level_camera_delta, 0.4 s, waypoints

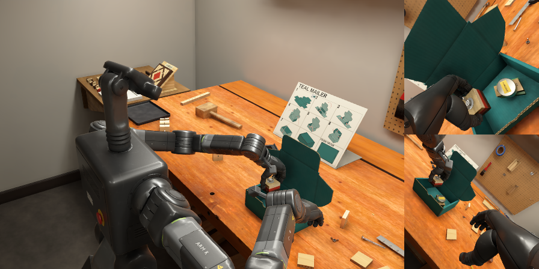R 274 733 819, 12 98 13, 67 -17 72, 69, tips 15 5 124, 21 88 125, 4 89 126, -13 89 121, -28 91 109. L 258 815 1160, -7 98 16, -91 0 -42, 45, tips 16 -13 124, 22 -73 126, 4 -73 125, -12 -73 121, -28 -69 110. Base. Camera 934, 0 46 89, 100 0 0

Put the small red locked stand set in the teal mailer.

R500500500500500500499t500500500i500500500m500500500r500500500l500500500 L497541501500500500485t501478497i499513497m500507498r501502499l500500500
